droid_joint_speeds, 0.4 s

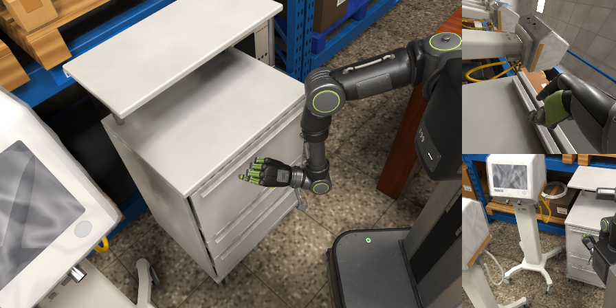R joints 80 2 10 87 -4 111 -45, 517 -121 764, 88 -38 -28, 43 44 79, 17, tips 16 27 113, 18 70 113, 6 50 71, -12 46 63, -26 44 58. Torso joints 740. Camera 466 488 1638, 9 -62 -78, -99 -1 -10

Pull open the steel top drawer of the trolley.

[-0.03, 0.01, -0.01, -0.06, -0.01, -0.03, 0.02, 0.79, 0.000, 0.000, 0.000, 0.000, 0.000, 0.000, 0.000, 0.000, 0.000, 0.000, 0.000, 0.000, 0.000, 0.000, 0.000, 0.000]
